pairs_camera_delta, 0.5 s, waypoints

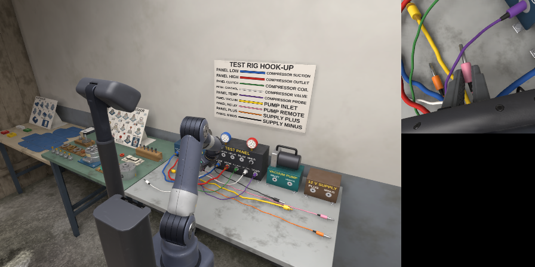R 10 202 1400, -32 65 69, 73 -30 61, 13. Base. Camera 1643, -3 -91 -41

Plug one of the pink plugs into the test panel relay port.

position x=+53 y=-35 z=-37 rotation rx=+0.6 ry=+29.5 rz=+13.0 grip=-13
